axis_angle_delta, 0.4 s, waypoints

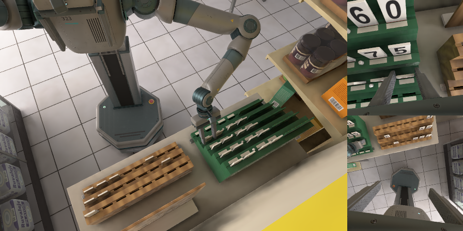R 359 53 643, 0 0 -100, 0 -100 0, 128. L 531 474 116, 41 15 -90, 35 -94 0, 51. Base. Camera 867 236 1150, -42 7 -90, 14 99 1

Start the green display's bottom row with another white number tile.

right position: 0.0 0.0 0.0; rotation: 0.68 -0.73 0.00 0.1
left position: -1.3 -2.3 4.4; rotation: 0.06 0.99 -0.12 0.1
base: 0.0 -0.1 0.0
